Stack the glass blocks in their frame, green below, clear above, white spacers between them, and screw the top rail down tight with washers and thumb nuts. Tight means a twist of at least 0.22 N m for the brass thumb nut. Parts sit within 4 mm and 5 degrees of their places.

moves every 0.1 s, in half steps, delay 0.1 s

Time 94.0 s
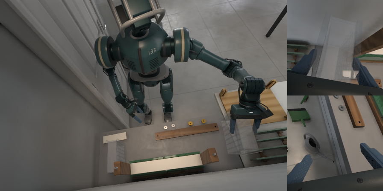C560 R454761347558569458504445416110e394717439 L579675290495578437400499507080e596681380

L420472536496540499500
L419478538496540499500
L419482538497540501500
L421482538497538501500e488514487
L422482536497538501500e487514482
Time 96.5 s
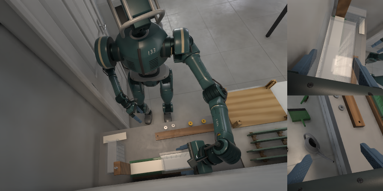C560 R454761347558569458504446416110e394717439 L510673261439579493489500599080e557663332

hold
hold
L503482503499500502500
hold
L502484505
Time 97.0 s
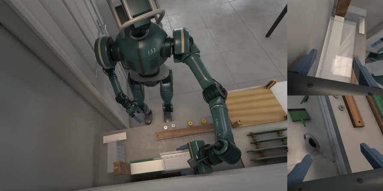C560 R454761347558569458504446416110e394717439 L510673261439579493489500599080e557663332

L498488510497500501500
L502492511497500503500
L508492507
L513492505
L516490504499500502500
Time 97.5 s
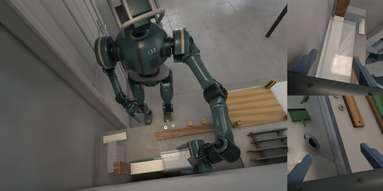C560 R454761347558569458504445416110e394717439 L511675262438578493489500599080e558665333

L518486505
L519484505
L515486506
L507488505499500502500
L505490504
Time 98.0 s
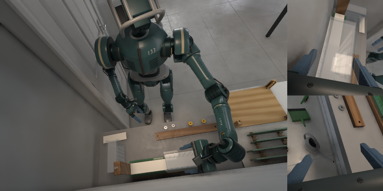C560 R454761347558569458504445416110e394717439 L514676262437577492489500599080e560665334

hold
hold
L503486503
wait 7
L499498504500500500514
L499498504500500500513
hold
hold
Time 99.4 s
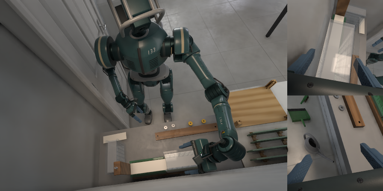C560 R454761347558569457504445416110e394717439 L514674263436577492488501599093e561665334

hold
hold
hold
hold
hold
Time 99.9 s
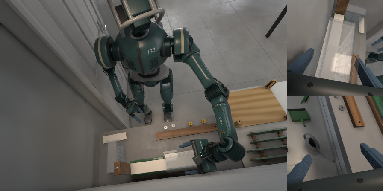C560 R454761347558569458504445416110e394717439 L514675263437577492489500599093e560666334

L504464500
L509428499
L509408504498498499500
L506420511501494498500
L505446526502482494500e525482507
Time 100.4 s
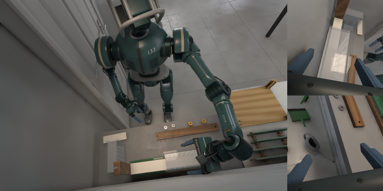C560 R454761347558569458504445416110e394717439 L515664263437577492488501599093e560658333

L499478542505470491500e545510522
L495496554506464490500e549524527
L494500555506464490503e543522527
L495500552506464490500
L495500552506464490500e533502521
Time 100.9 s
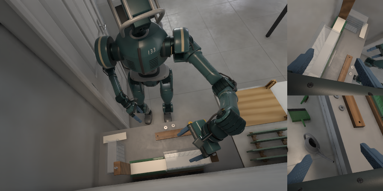C560 R454761347558569458504445416110e394717439 L515657274447582480463499593096e569660338

L491504550506464490500e526494516
L487506551505464491500e524490516
L482512547505464493500e515492510
L480516546505464493500e512486507
L475520544505462493500e507480503
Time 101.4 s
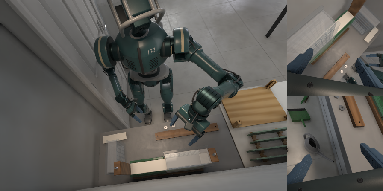C560 R454761347558569458504445416110e394717439 L512659287463587468434499575096e577659342

L471524542504462495500
L463528540503462499500e488494491
L460534538503462499500e487488489
L457538535501462498500e479488483
L453542533500462500503e472490479
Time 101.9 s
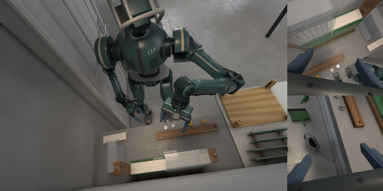C560 R454761347558569458504445416110e394717439 L504666298478589460413500549096e576656342

Re500500500 L449544532500462500500e464480476
L448544529500462500500e457466473
L446546529497462501500e453462471
L448548529497462501500e445472470
L448548525499462502500e432480470
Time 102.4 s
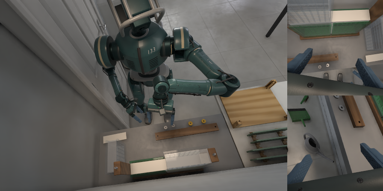C560 R454761347558569458504445416110e394716439 L490678306494589455401501515099e566649335

L447550516499462502500e425482471
L444558502498462499500e414482473
L442562484496462499500e412488477
L441566463496466500500
L447566443496470500500
